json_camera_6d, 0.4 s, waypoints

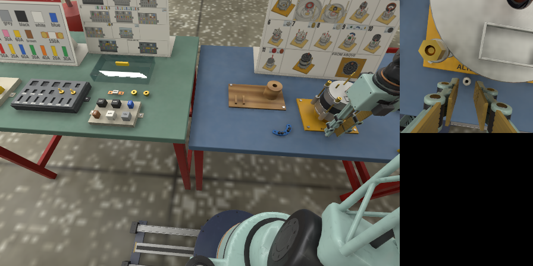R 531 -11 703, 0 53 85, 100 5 -4, 29. Base. Camera 1443, 0 -53 -85
{"arm": {"position": [0.531, -0.011, 0.703], "rotation": [0.061, -0.846, 0.530, 0.998, 0.050, -0.035], "gripper": 0.029}, "base": [0.000, 0.000, 0.000]}

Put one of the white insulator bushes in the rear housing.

{"arm": {"position": [0.531, 0.001, 0.723], "rotation": [0.061, -0.846, 0.530, 0.998, 0.050, -0.035], "gripper": 0.029}, "base": [0.000, 0.000, 0.000]}
